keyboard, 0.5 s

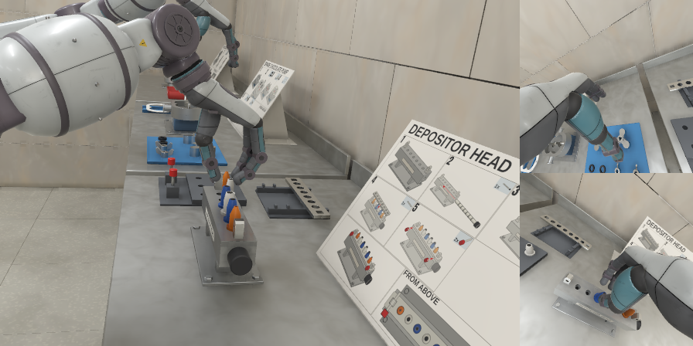R -34 250 807, 0 100 0, 97 0 22, 19, tips 21 37 153, 33 77 154, 9 76 154. L -125 100 1350, 0 100 0, -85 0 -53, 119, tips 21 13 152, 30 -130 154, 6 -130 154. Camera 399, 3 29 96, 100 -9 0

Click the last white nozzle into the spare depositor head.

R> a1 f2 w103 z6 thumb 0 1 1
